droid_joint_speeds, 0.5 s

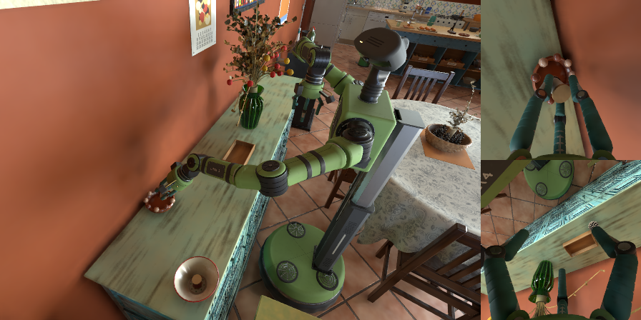R joints 115 15 -72 121 -57 97 -68, 255 -1 342, 0 0 -100, 0 100 0, 102. L joints 79 49 -95 64 57 -43 -39, 695 422 98, 62 21 -75, 72 23 66, 30. Torso joints 819. Camera 238 922 830, 22 -73 -65, -94 -34 7

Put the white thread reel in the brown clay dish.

[0.00, 0.00, 0.00, 0.01, -0.01, -0.01, 0.00, 0.00, -0.05, -0.18, -0.03, -0.29, 0.08, 0.14, -0.11, 1.00, 0.003]
